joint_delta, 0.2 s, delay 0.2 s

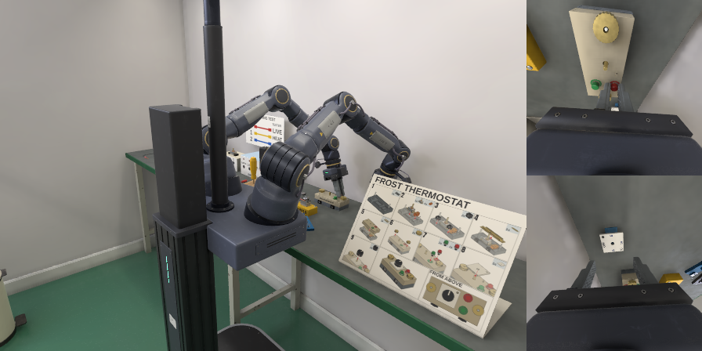R joints -19 74 -50 62 54 66 62, 620 -147 80, 0 34 -94, -100 2 0, 69. L joints -10 69 -2 66 3 44 98, 593 6 55, 1 -35 -94, 100 2 1, 13. Torso joints 582. Base. Camera -572 -877 612, 60 73 -31, 77 -64 0

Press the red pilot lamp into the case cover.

R497497500506500498497500 L495492497506499502504495 B500500500
